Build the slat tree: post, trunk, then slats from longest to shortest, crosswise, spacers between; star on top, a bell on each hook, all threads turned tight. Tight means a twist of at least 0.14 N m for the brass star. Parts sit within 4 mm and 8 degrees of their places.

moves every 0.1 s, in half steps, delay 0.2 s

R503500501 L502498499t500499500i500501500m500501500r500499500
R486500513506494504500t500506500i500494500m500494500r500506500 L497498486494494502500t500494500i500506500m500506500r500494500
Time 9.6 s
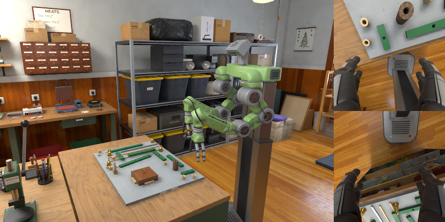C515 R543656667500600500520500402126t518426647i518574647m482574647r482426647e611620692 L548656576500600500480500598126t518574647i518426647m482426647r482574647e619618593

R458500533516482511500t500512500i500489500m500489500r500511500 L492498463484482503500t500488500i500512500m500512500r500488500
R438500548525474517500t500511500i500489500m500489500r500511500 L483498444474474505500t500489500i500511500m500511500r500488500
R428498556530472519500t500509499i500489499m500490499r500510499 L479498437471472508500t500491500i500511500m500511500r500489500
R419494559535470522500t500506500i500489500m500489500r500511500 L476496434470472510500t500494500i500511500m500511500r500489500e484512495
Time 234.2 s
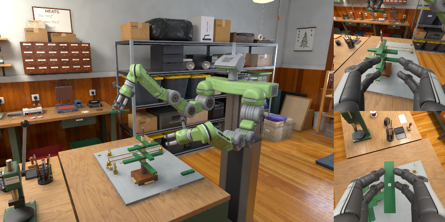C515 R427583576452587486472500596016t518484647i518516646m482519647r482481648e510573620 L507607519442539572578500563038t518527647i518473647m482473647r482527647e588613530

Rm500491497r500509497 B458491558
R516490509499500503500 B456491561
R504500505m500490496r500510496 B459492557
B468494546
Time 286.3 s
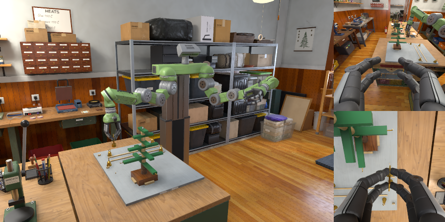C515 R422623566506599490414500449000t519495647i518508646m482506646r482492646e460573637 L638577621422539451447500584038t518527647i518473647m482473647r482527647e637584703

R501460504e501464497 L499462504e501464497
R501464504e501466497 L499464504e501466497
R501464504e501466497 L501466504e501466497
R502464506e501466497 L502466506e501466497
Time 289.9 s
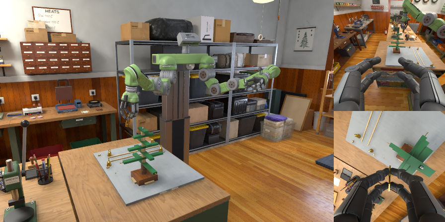C515 R448589560485599502593514467000t519495647i518508646m482506647r482493646e480553628 L638558621422539451447500584038t518527647i518473647m482473647r482527647e636563704

R528484501499434503500e516508511
R528484501499432503500e515506512
R527486499500432500500e512502511
R527488499502434499500e508500504
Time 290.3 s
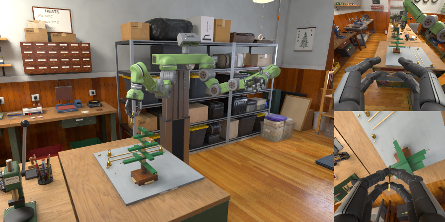C515 R454586558484598492597517515000t518495647i518508646m482506647r482493646e483556632 L638558621422539451447500585038t518527647i518473647m482473647r482527647e637563704

R527488497504434499500e506492500
R528492497506434498500
R527490497508434499500
R527494497509434501500
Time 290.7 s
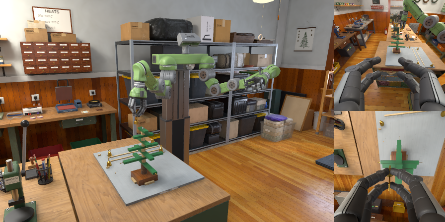C515 R459585557489599489582515555000t519495647i518508646m482506647r482493646e484555633 L638558621422539451447500584038t518527647i518473647m482473647r482527647e637564704

R528494497511436501500e510482486 Le501500497
R529496499511436502500e512480485 Le503502497
R529496499510436505500e516486484 Le503504497
R527498499511436507500
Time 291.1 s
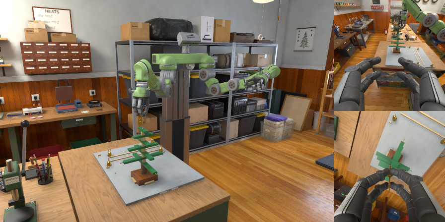C515 R465584555494599492547510588000t518495647i518508646m482506647r482493646e486553630 L638558621422539451446500584038t518527647i518473647m482473647r482527647e637564704

R527494497510438509500
R527496497508442510500
R522502501507454508500
R514510504504470505500
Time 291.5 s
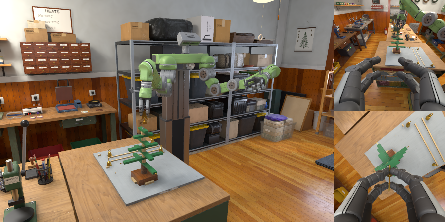C515 R471584554490599497496503600000t518495647i518508646m482506647r482493646e490551627 L638558621422539451446500584038t518527647i518473647m482473647r482527647e637564703

R506510504501486502500
hold
R501496504500500500500
R502496506
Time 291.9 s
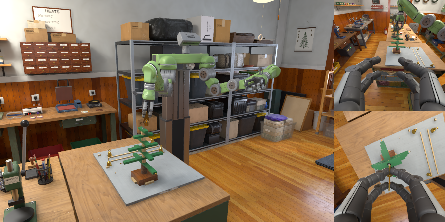C515 R473586554488599497482501598000t518495647i518508646m482506647r482493646e491554626 L638558621422539451446500584038t518527647i518473647m482473647r482527647e637564703

hold
R502498506
R497496505
R492496503
R491496503
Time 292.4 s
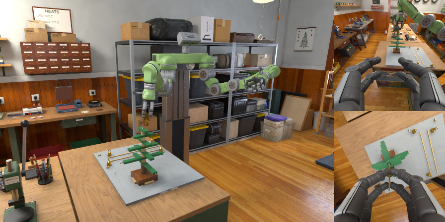C515 R473586554488599498482500598000t518495647i518508646m482506647r482493646e491554626 L638558621422539451446500584038t518527647i518473647m482473647r482527647e637564703

R489498504
R489498504
R491496503
R491496503
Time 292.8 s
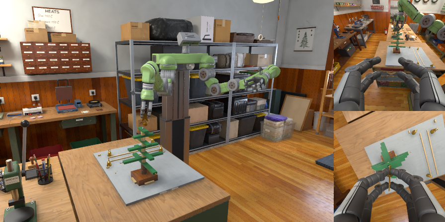C515 R470587553488599498482500598000t518495647i518508646m482506647r482493646e490554626 L638558621422539451446500584038t518527647i518473647m482473647r482527647e637564703

R491496503
R491498503
R494500502
R499506504
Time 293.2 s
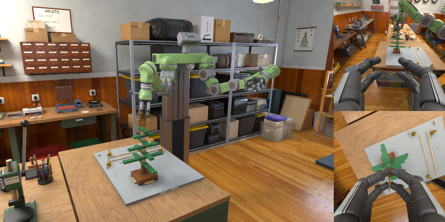C515 R468586553488599498482500598000t519495647i518508646m482506647r482493646e489553625 L638558621422539451446500584038t518527647i518473647m482473647r482527647e637564703

R500508506
R502508506t500515492i500477487
R502506506
R502508506
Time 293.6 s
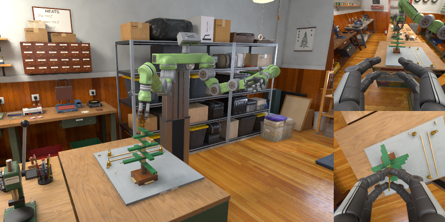C515 R468588553488599497482500598000t519495647i518508646m482506647r482493646e488555625 L638558621422539451446500584038t518527647i518473647m482473647r482527647e637564703

hold
Re506484506
Re506484506
hold
